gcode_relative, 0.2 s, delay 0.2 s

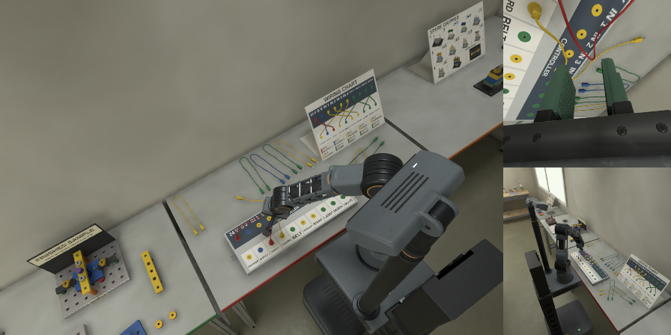R 370 258 214, 31 12 -94, 64 71 30, 32. Base. Camera -132 478 1287, 55 -20 -81, -50 -85 -13

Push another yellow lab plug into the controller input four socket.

G91 G1 X25.3 Y6.6 Z2.7 A8.3 B4.9 C-8.1 S31.8
